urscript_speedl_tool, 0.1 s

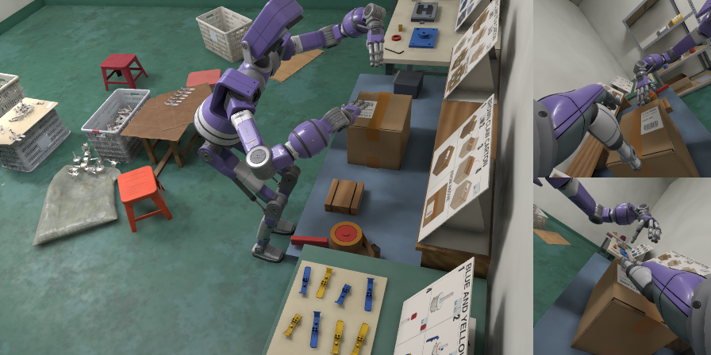R 163 1127 1469, 17 94 30, 46 -34 82, 28, tips 55 104 74, 27 142 99, 4 152 104, -18 144 99. L 283 1008 1705, -5 88 -47, 9 47 88, 96, tips 15 12 123, 21 -106 124, 4 -106 125, -12 -107 122. Base. Camera 1326, -10 67 73, 99 14 0

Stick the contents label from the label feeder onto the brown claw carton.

speedl(in_tool([-0.014, -0.192, -0.139, 0.01, -0.03, 0.19]), a=5) # right
rq_move(177) # right
set_thumb([0.000, 0.000, 0.000]) # right
set_index([0.000, 0.000, 0.000]) # right
set_middle([0.000, 0.000, 0.000]) # right
set_ring([0.000, -0.013, 0.008]) # right
speedl(in_tool([0.000, 0.000, 0.000, 0.00, 0.00, 0.00]), a=5) # left
rq_move(0) # left
set_thumb([0.000, 0.000, 0.000]) # left
set_index([0.000, 0.000, 0.000]) # left
set_middle([0.000, 0.000, 0.000]) # left
set_ring([0.000, 0.000, 0.000]) # left
set_base([0.000, 0.000, 0.00])
